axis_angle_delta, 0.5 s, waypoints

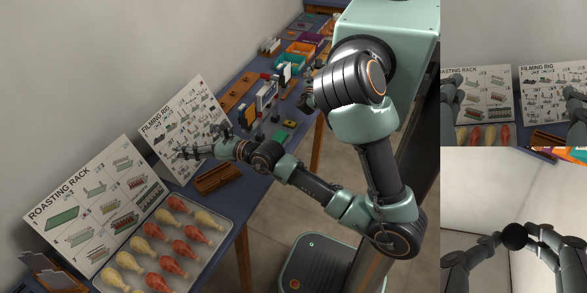R 352 -591 189, 13 -95 30, 93 1 -37, 25, tips 0 -22 145, 12 21 147, -12 20 147. L 452 238 383, 98 -7 -18, -10 -99 -11, 126, tips 0 75 145, 12 -74 147, -12 -74 147. Base. Camera -8 746 1000, 43 -57 -69, -85 -51 -11

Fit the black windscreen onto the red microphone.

right position: 0.0 0.1 0.1; rotation: -0.36 0.93 -0.05 1.5; gripper: 1.0; thumb: 0.0 1.3 -0.4; index: 0.0 -0.9 -0.3; middle: 0.0 -0.9 -0.3
left position: 0.0 0.0 0.0; rotation: -0.78 -0.63 0.01 0.1
base: 0.0 0.0 0.0
